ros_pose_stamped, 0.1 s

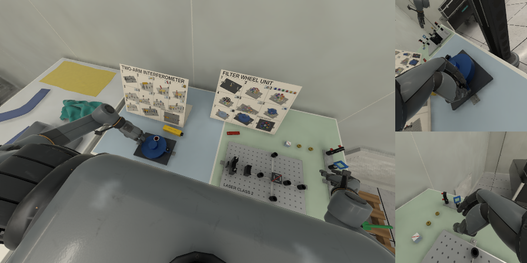R 378 -491 163, 63 11 -77, 16 -99 0, 29, tips 17 24 124, 26 69 125, 6 70 124, -13 41 67. L 305 430 56, 1 0 -100, 11 99 1, 11, tips 16 -32 123, 25 -60 124, 6 -60 125, -14 -43 56. Base. Head 17 62. Camera 111 19 747, 45 14 -88, 29 -96 0
right_pose: {position: {x: 0.3778, y: -0.4912, z: 0.1627}, orientation: {x: -0.937, y: -0.076, z: -0.339, w: 0.028}}
right_gripper: {position: 0.0289}
right_thumb: {thumb_x: 0.0170, thumb_y: 0.0241, thumb_z: 0.1237}
right_index: {index_x: 0.0255, index_y: 0.0692, index_z: 0.1247}
right_middle: {middle_x: 0.0056, middle_y: 0.0698, middle_z: 0.1240}
right_ring: {ring_x: -0.0131, ring_y: 0.0407, ring_z: 0.0665}
left_pose: {position: {x: 0.3054, y: 0.4300, z: 0.0565}, orientation: {x: 0.055, y: 0.998, z: 0.003, w: 0.007}}
left_gripper: {position: 0.0108}
left_thumb: {thumb_x: 0.0162, thumb_y: -0.0325, thumb_z: 0.1231}
left_index: {index_x: 0.0247, index_y: -0.0595, index_z: 0.1236}
left_middle: {middle_x: 0.0056, middle_y: -0.0600, middle_z: 0.1246}
left_ring: {ring_x: -0.0136, ring_y: -0.0430, ring_z: 0.0564}
base: {forward: 0.0000, left: 0.0000, turn_left: 0.000}
head: {pan: 0.295, tilt: 1.084}

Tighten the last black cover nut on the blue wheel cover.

right_pose: {position: {x: 0.3778, y: -0.4917, z: 0.1627}, orientation: {x: -0.937, y: -0.076, z: -0.339, w: 0.029}}
right_gripper: {position: 0.0290}
right_thumb: {thumb_x: 0.0168, thumb_y: 0.0234, thumb_z: 0.1234}
right_index: {index_x: 0.0255, index_y: 0.0691, index_z: 0.1245}
right_middle: {middle_x: 0.0056, middle_y: 0.0707, middle_z: 0.1243}
right_ring: {ring_x: -0.0135, ring_y: 0.0406, ring_z: 0.0658}
left_pose: {position: {x: 0.3044, y: 0.4297, z: 0.0575}, orientation: {x: 0.095, y: 0.995, z: 0.000, w: 0.003}}
left_gripper: {position: 0.0000}
left_thumb: {thumb_x: 0.0198, thumb_y: -0.0595, thumb_z: 0.1121}
left_index: {index_x: 0.0237, index_y: -0.0481, index_z: 0.1191}
left_middle: {middle_x: 0.0056, middle_y: -0.0461, middle_z: 0.1182}
left_ring: {ring_x: -0.0135, ring_y: -0.0431, ring_z: 0.0564}
base: {forward: 0.0001, left: 0.0000, turn_left: 0.000}
